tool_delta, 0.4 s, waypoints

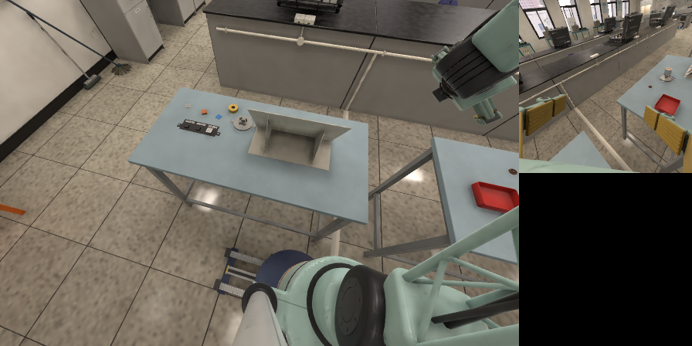R 613 375 491, 68 53 50, 43 26 -86, 176. Base. Camera 1629, 0 88 48, 100 0 0

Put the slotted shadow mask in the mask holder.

R477479489502500497460 B500501500
